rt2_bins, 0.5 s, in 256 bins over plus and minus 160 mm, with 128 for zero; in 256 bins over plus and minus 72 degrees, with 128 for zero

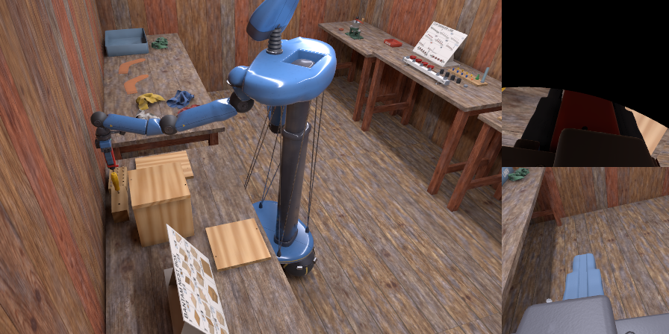R 409 -558 304, 67 -69 -27, -72 -70 0, 0. L 623 591 214, -1 -1 -100, 74 -67 0, 46. Base. Camera -724 1573 1300, 39 -70 -60, -87 -49 2

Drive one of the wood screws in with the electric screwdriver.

0 128 128 128 128 128 128 255 128 128 114 128 128 128 156 128 128 128
